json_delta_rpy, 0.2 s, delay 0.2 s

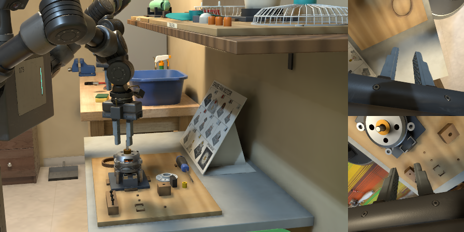R 474 -131 172, 0 1 -100, 98 -22 0, 29. L 360 183 281, 0 0 -100, -95 31 0, 27. Base. Camera 822 -1457 558, -14 96 -22, 99 14 -1

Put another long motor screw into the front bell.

{"right": {"position": {"x": -4.6, "y": -37.1, "z": -24.3}, "rotation": {"roll": 0.1, "pitch": 0.2, "yaw": 1.0}}}
